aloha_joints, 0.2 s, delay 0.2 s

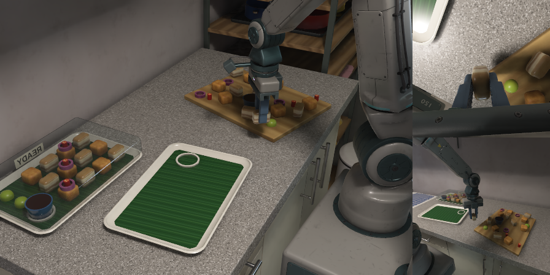R joints -31 9 -51 129 9 45 -71, 397 -99 85, 0 -1 -100, 71 -70 1, 23. Torso joints 517. Camera -81 850 682, 48 -70 -53, -82 -57 0
[-0.543, 0.162, -0.884, 2.257, 0.165, 0.783, -1.244, 0.21, 0.517]

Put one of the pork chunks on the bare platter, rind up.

[-0.734, 0.074, -0.737, 2.321, 0.057, 0.769, -1.114, 0.19, 0.517]
